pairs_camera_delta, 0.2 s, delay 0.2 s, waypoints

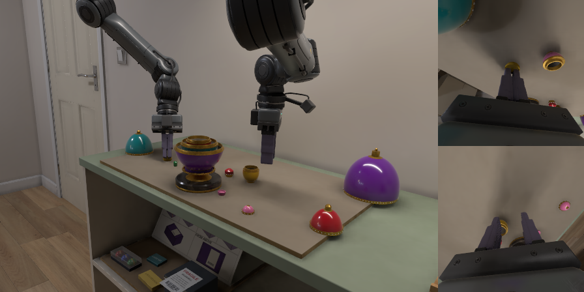R 121 25 843, -2 97 26, -24 24 -94, 41. L -162 25 1066, 2 98 -18, 99 0 11, 4. Base. Camera 335, 2 -97 -26

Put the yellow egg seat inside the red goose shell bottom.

R: position x=+0 y=-1 z=+0 rotation rx=+0.3 ry=+0.3 rz=+0.1 | L: position x=+43 y=-55 z=-92 rotation rx=+0.1 ry=+0.0 rz=+0.0 grip=+4 | base forward=+0 left=+0 turn_left=+0.0
